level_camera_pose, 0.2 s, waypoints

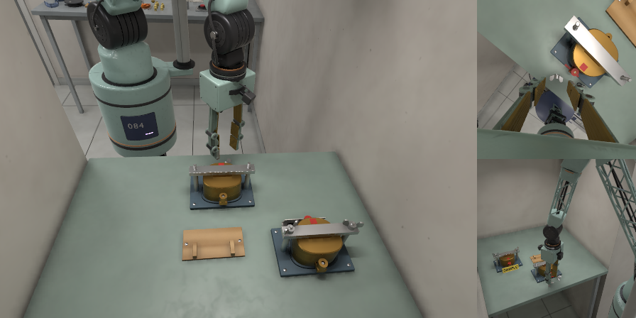R -9 548 624, 0 100 -1, -77 -1 -64, 62. Base. Camera 625, 4 69 72, 100 -6 0
R498637406500600499423499436062 B500500500

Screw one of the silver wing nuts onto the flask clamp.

R498639406500600500423500436062
